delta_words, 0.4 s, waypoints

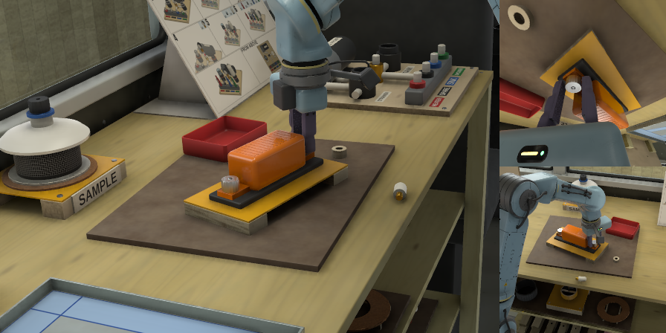R 57 404 1069, -1 100 1, 38 1 -92, 27. Camera 1331, -2 38 93, 100 6 0

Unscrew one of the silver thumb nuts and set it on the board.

R right 4 away 7 ccw 33 close 8
